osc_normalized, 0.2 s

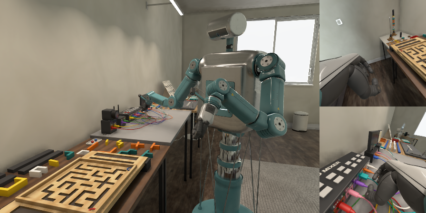R 144 -830 62, 33 -40 -85, -77 -64 0, 8, tips 17 30 107, 18 63 107, 6 43 75. L 540 238 190, 32 -27 -91, -65 -76 0, 10, tips 17 -29 106, 17 -65 108, 7 -44 74. Base. Camera 1048 770 436, -55 -81 -18, -83 56 0

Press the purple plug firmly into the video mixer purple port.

[0.030, -0.023, -0.056, 0.000, 0.000, 0.000, 0.83, 0.000, 0.000, 0.000, 0.000, 0.000, 0.000, 0.000, 0.000, 0.000, 0.000, 0.000, 0.000, 0.000, 0.000, 0.000, 0.80, 0.000, 0.000, 0.000, 0.000, 0.000, 0.000, 0.000, 0.000, 0.000, 0.000, 0.000, 0.000]
